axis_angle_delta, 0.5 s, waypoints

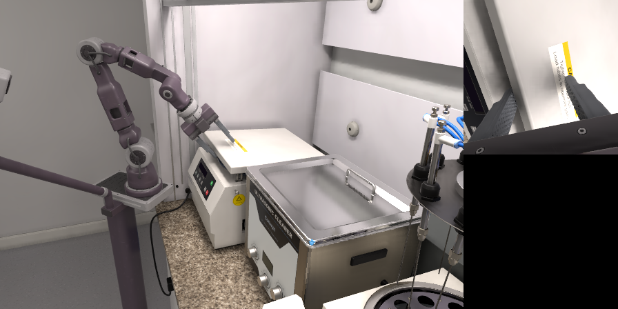R 350 127 291, 43 45 -78, 55 55 62, 67. Camera 820 -766 705, -40 82 -40, 90 44 1

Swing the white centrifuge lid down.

position: -2.2 -2.2 -0.6; rotation: -0.72 0.69 0.00 9.4; gripper: 6.5
